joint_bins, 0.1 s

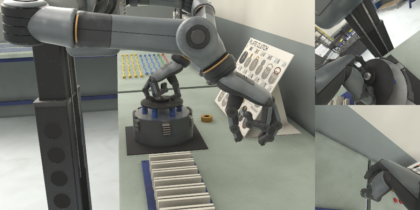R joints -44 78 33 110 74 -48 15, 429 -591 201, -1 1 -100, 98 -18 -1, 29, tips 17 24 124, 26 70 125, 6 70 125, -13 40 67. L joints 83 23 -97 96 -57 65 82, 249 -94 129, 0 0 -100, 99 15 0, 31, tips 17 -14 110, 27 -78 112, 6 -45 63, -14 -42 56. Torso joints 731. Base. Camera 273 -1323 493, -3 96 -29, 100 2 -4

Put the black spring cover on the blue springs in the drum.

128 128 128 128 128 128 128 77 128 128 128 128 128 128 128 128 128 128 128 128 130 129 130 130 129 129 129 89 128 128 128 128 128 128 128 128 128 128 128 128 128 128 128 128
